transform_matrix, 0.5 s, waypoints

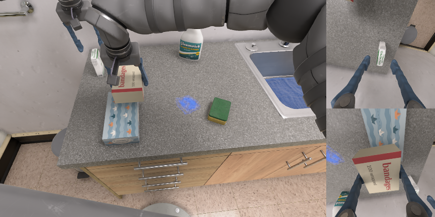R 489 193 110, 25 7 -96, -26 97 1, 98. L 636 387 138, 17 5 -98, -32 95 0, 67. Camera 93 11 509, 60 9 -80, 16 -99 0
right matrix: -0.933 -0.256 0.253 0.489 -0.246 0.967 0.073 0.193 -0.263 0.006 -0.965 0.110; gripper: 0.098
left matrix: -0.933 -0.319 0.165 0.636 -0.314 0.948 0.054 0.387 -0.174 -0.002 -0.985 0.138; gripper: 0.067

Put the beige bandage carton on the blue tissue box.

right matrix: -0.933 -0.257 0.253 0.408 -0.247 0.966 0.069 0.208 -0.262 0.002 -0.965 0.080
left matrix: -0.933 -0.325 0.156 0.636 -0.320 0.946 0.055 0.387 -0.165 0.001 -0.986 0.138
